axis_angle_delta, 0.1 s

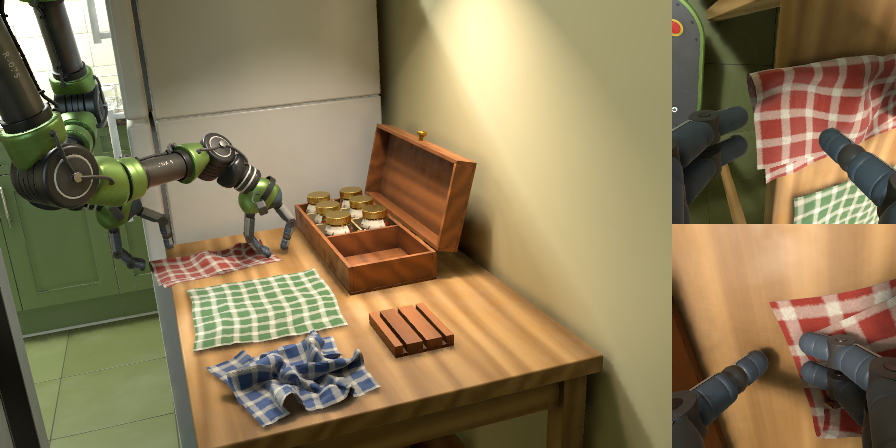R 485 100 21, 17 1 -99, -98 -8 -17, 22, tips 0 -20 145, 12 19 146, -12 19 147. L 238 81 47, 46 5 -89, 88 11 46, 50, tips 0 34 146, 12 -33 147, -12 -33 147. Base. Camera 423 -1239 522, 14 93 -33, 98 -17 -7

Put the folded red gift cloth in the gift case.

right position: 0.0 0.0 -0.1; rotation: 0.49 -0.83 0.27 0.1; gripper: 2.3; thumb: 0.0 0.0 0.1; index: 0.0 0.0 0.1; middle: 0.0 0.0 0.0
left position: -0.1 -0.8 -1.5; rotation: 0.26 -0.96 0.03 1.5; gripper: 5.1; thumb: 0.0 0.1 -0.1; index: 0.0 0.0 0.0; middle: 0.0 0.0 0.0
